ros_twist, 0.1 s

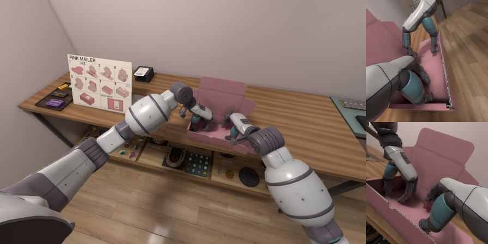R 659 -87 60, 27 25 -93, 92 22 32, 60, tips 22 18 153, 30 98 154, 6 98 154. L 666 47 24, -2 5 -100, -32 95 5, 28, tips 21 -34 153, 30 -81 155, 6 -83 155. Base. Head 14 49. Camera 162 19 636, 64 16 -75, 25 -97 0

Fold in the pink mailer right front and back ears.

right_twist: {linear: {x: -0.101, y: -0.073, z: 0.166}, angular: {x: 0.19, y: 0.27, z: -0.44}}
right_gripper: {position: 0.060}
right_thumb: {thumb_x: -0.002, thumb_y: 0.002, thumb_z: 0.011}
right_index: {index_x: 0.000, index_y: 0.000, index_z: 0.000}
right_middle: {middle_x: 0.000, middle_y: 0.000, middle_z: 0.000}
left_twist: {linear: {x: 0.000, y: 0.000, z: 0.000}, angular: {x: 0.00, y: 0.00, z: 0.00}}
left_gripper: {position: 0.040}
left_thumb: {thumb_x: 0.000, thumb_y: 0.000, thumb_z: 0.000}
left_index: {index_x: 0.000, index_y: 0.000, index_z: 0.000}
left_middle: {middle_x: -0.009, middle_y: 0.002, middle_z: -0.005}
cmd_vel: {linear: {x: 0.000, y: 0.000}, angular: {z: 0.00}}
head: {pan: 0.00, tilt: 0.00}
